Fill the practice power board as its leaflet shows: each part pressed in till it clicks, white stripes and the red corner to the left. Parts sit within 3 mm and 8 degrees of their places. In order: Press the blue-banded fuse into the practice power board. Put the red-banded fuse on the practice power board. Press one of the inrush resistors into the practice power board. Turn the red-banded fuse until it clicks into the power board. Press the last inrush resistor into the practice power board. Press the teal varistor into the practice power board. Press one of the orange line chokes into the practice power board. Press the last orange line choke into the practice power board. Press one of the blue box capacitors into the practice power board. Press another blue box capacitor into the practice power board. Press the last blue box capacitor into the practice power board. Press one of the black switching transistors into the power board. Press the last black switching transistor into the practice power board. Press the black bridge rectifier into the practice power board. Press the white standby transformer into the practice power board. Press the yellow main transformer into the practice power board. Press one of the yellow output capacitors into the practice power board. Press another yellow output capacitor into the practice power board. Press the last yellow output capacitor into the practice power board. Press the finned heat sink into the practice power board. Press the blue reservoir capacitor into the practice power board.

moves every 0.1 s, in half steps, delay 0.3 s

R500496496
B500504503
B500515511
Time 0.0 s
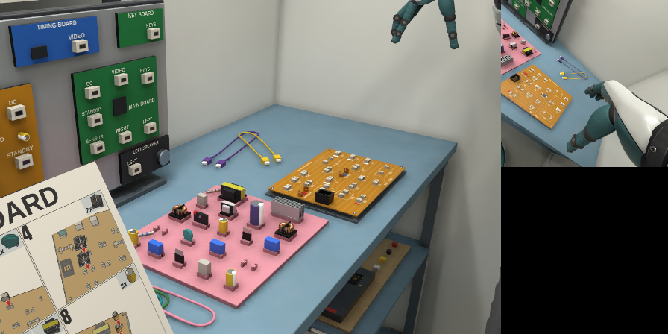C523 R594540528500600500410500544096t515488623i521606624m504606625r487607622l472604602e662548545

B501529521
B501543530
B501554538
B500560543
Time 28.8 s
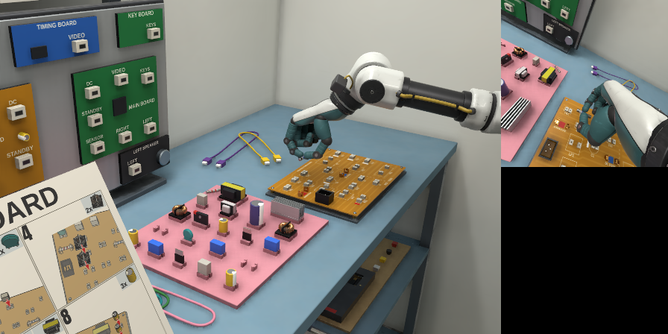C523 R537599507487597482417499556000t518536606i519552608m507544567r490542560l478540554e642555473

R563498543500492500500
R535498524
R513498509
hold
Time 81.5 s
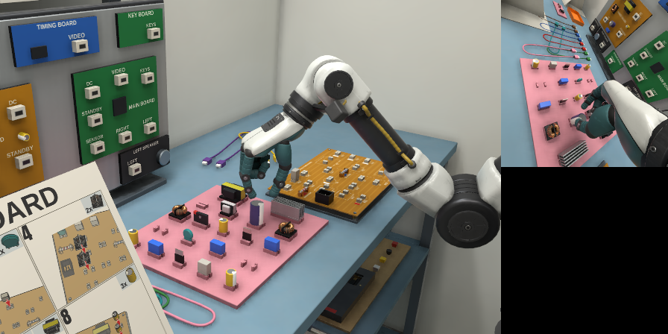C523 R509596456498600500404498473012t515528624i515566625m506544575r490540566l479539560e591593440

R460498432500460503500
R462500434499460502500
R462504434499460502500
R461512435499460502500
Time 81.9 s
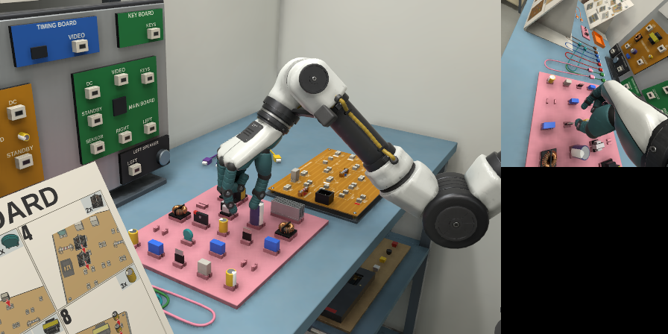C523 R499596441498600499417497444012t515528624i515566625m506544575r490540566l479539560e582588432

R462520436499462502500
R470532449500468500500
R478538461499474502500
R490526481
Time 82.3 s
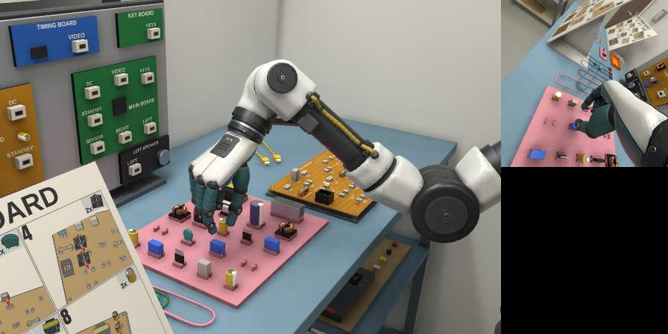C523 R492598430498600498434497425012t515528624i515566625m506544575r490540566l479539560e574581427

hold
R503498497502500501500
R503496497
hold
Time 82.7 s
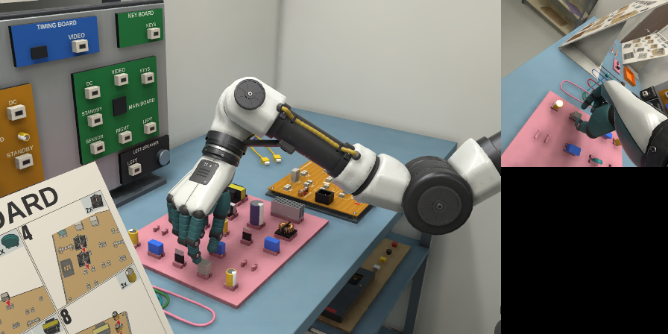C523 R488605424498600497445496416012t515528624i515566625m506544575r490540566l479539560e572579425

R500498500
R500502500
R500506500
R501512498
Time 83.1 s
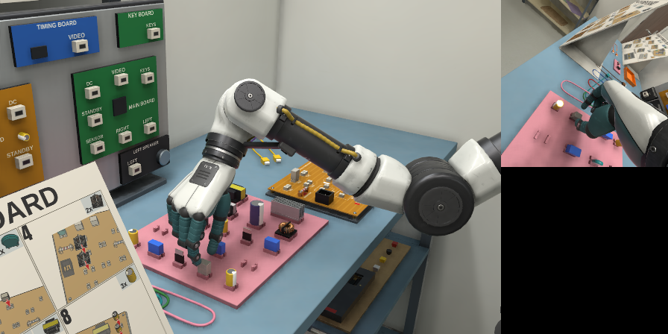C523 R488605424498600497446496416012t515528624i515566625m506544575r490540566l479539560e572579425

R501514498
R503514500
R501512498
R503508497
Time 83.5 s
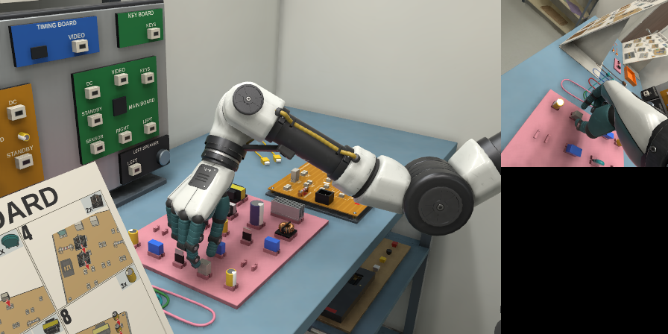C523 R488607424498600497446496416012t515528624i515566625m506544575r490540566l479539560e572579425

hold
hold
hold
Rt500505500i500496500
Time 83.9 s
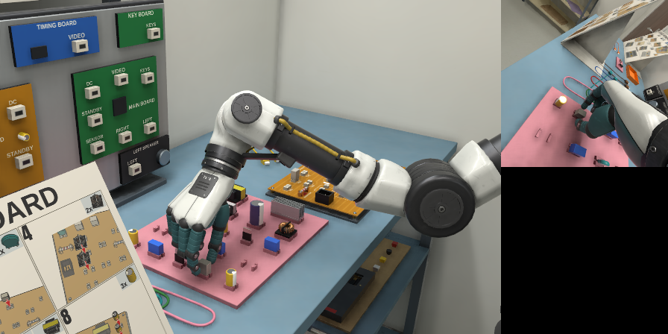C523 R488610424498600497446497416012t515528624i515566625m506544575r490540566l479539560e573580425

hold
Ri500496500
Rt500504500i500495500
Rt500504500i500495500
Rt500504500i500495500
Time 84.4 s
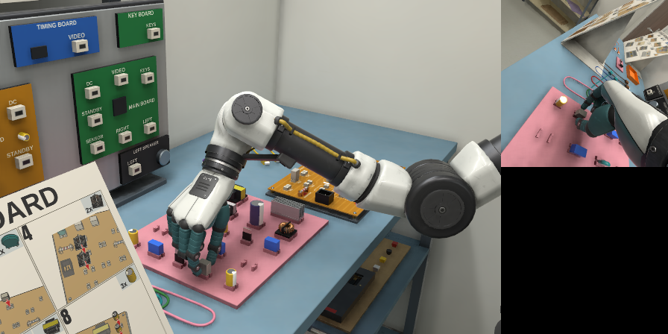C523 R488610424498600497446496416006t515532624i516563625m506544575r490540566l479539560e573580425

Rt500501500i500498500
Rt500505498i501495498m500500499
R501498498t501509496i502490496m500500497r500500498l500500498
Rt501513495i502487495r500500497
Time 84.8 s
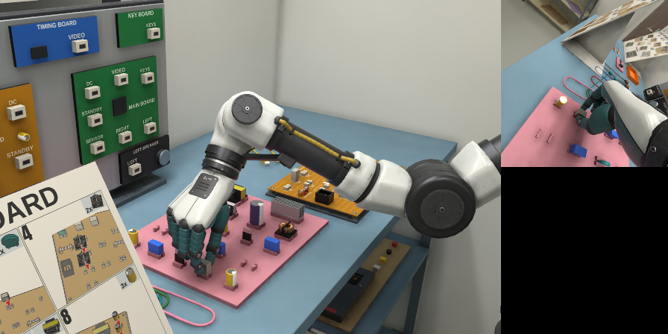C523 R488610424498600497446496416002t515535625i516559626m506544575r490540566l479539560e573580425

Ri502489496m500500497l501500497
Rm500500497r500500497l501501497
R501494498m500500497r500500497
R501490498m500500497l500500498
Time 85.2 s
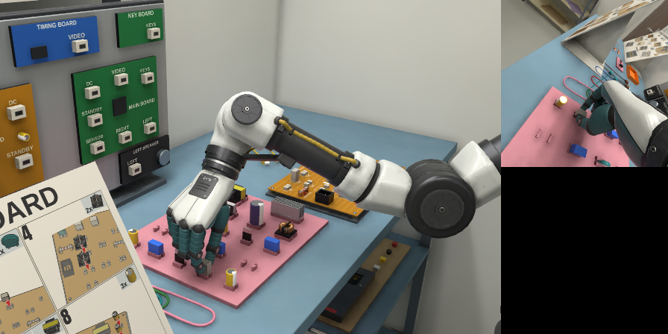C523 R488610424498600497446496416000t515535624i516557625m506544572r490540564l479539558e573580425

R504476501m500500497r500500497l500500498
R506456505500506500500
R513438522500514500500m500500497r500501497l500501498
R525428545500526500500
